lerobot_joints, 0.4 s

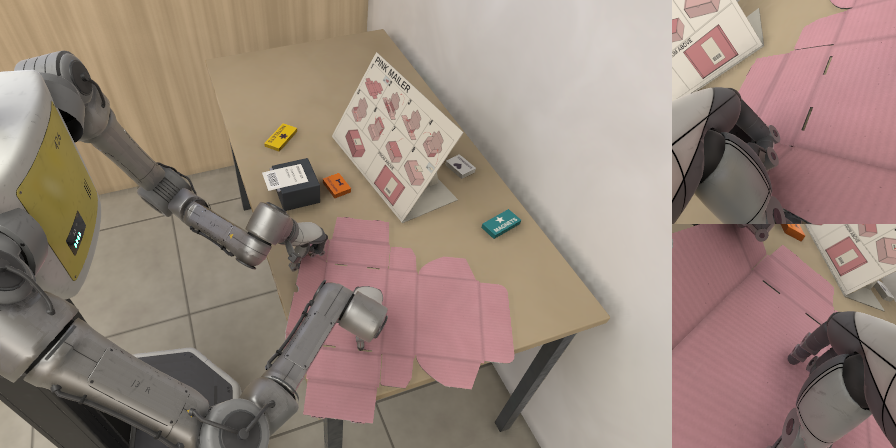R joints 44 30 -62 84 66 -46 -23, 626 -38 814, 2 1 -100, 29 96 1, 73, tips 9 -10 133, 17 112 134, 7 47 80, -11 43 72. L joints 13 14 -44 103 -14 -96 77, 526 140 830, -5 -3 -100, -84 -54 6, 12, tips 14 -18 123, 22 -45 69, 7 -47 80, -11 -43 72. Torso joints 839. Base. Camera 483 -654 1884, 9 65 -75, 99 -13 0
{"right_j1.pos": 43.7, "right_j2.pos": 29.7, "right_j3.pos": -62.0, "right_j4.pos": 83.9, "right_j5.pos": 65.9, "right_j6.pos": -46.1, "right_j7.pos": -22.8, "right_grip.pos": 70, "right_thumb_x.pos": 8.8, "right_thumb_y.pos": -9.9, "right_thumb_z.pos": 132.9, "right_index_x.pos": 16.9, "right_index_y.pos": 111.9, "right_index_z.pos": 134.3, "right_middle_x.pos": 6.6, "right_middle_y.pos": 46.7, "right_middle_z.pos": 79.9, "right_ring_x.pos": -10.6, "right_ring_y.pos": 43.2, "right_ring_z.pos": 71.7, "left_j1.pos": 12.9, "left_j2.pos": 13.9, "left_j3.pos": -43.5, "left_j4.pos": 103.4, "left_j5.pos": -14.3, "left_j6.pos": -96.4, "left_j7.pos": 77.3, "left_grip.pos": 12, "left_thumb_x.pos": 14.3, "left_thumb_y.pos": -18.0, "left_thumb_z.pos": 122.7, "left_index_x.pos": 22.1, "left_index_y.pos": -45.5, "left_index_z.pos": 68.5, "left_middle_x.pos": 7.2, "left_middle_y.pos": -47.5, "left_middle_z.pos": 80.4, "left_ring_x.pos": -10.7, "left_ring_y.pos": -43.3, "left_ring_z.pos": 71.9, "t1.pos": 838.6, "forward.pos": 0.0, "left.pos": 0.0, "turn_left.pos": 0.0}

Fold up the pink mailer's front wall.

{"right_j1.pos": 43.4, "right_j2.pos": 28.7, "right_j3.pos": -62.7, "right_j4.pos": 81.3, "right_j5.pos": 67.8, "right_j6.pos": -45.6, "right_j7.pos": -25.6, "right_grip.pos": 56, "right_thumb_x.pos": 10.8, "right_thumb_y.pos": 5.7, "right_thumb_z.pos": 136.9, "right_index_x.pos": 20.6, "right_index_y.pos": 97.5, "right_index_z.pos": 138.0, "right_middle_x.pos": 6.6, "right_middle_y.pos": 46.6, "right_middle_z.pos": 79.8, "right_ring_x.pos": -10.6, "right_ring_y.pos": 43.2, "right_ring_z.pos": 71.7, "left_j1.pos": 18.8, "left_j2.pos": 21.7, "left_j3.pos": -47.8, "left_j4.pos": 104.2, "left_j5.pos": -5.9, "left_j6.pos": -79.8, "left_j7.pos": 62.4, "left_grip.pos": 10, "left_thumb_x.pos": 14.5, "left_thumb_y.pos": -19.4, "left_thumb_z.pos": 122.3, "left_index_x.pos": 22.3, "left_index_y.pos": -44.9, "left_index_z.pos": 68.9, "left_middle_x.pos": 7.2, "left_middle_y.pos": -47.0, "left_middle_z.pos": 79.9, "left_ring_x.pos": -10.7, "left_ring_y.pos": -43.3, "left_ring_z.pos": 72.1, "t1.pos": 837.8, "forward.pos": 0.1, "left.pos": -0.1, "turn_left.pos": 0.0}
